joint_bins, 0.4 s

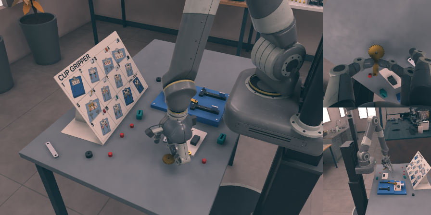R joints -45 24 0 144 -2 14 83, 285 222 51, 0 0 -100, 72 -69 0, 8, tips 0 -20 158, 30 95 176, 0 12 160, -30 103 172. Torso joints 830. Base. Camera 62 821 750, 33 -72 -61, -91 -42 0

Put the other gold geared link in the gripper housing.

194 102 132 135 114 151 95 0 128 130 126 128 128 129 128 126 126 128 126 129 127 128 128 128
